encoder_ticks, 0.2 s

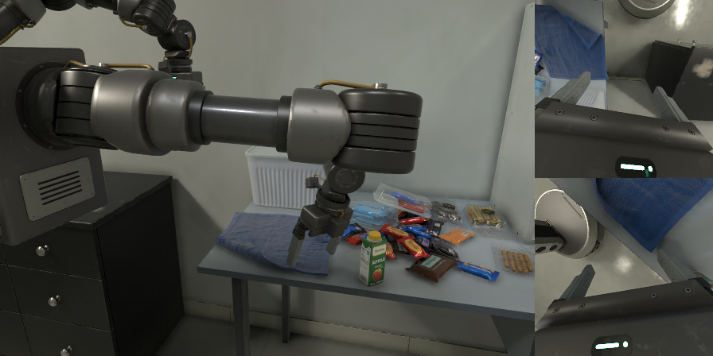R joints 72 82 -84 108 -71 8 55, 376 -486 788, 2 28 -96, 87 -47 -12, 110. L joints 136 -16 -124 78 -49 52 -170, 495 -80 1049, 0 0 -100, 0 100 0, 110. Torso joints 648. Camera -309 -697 1197, 86 40 -31, 41 -91 -2
2863,2984,1095,3282,1235,2144,2672,110,3591,1863,639,2941,1489,2635,119,110,648

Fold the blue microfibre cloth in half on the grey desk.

3025,2932,933,3277,1224,2129,2585,110,3594,1864,640,2938,1486,2640,117,110,645
